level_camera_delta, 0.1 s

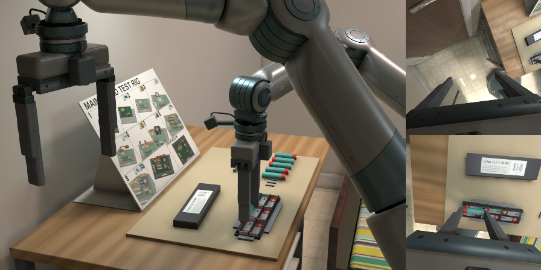R 94 538 1104, 0 100 0, 34 0 94, 64. L -194 292 764, 0 100 0, 59 0 81, 128. Base. Camera 599, 0 32 95, 100 1 0

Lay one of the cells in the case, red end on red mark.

R503510499500500500490 L500500500 B500500500
